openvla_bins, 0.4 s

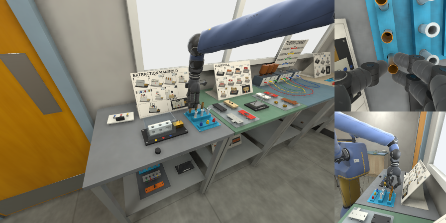R 156 -45 750, 0 83 56, 18 56 -81, 6, tips 0 -15 176, 15 14 178, -15 14 178. Base. Head -1 34. Camera 1376, 0 -82 -57

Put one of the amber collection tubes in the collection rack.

128 126 127 128 128 128 0 128 131 127 128 126 127 128 126 127 128 128 128 128 128
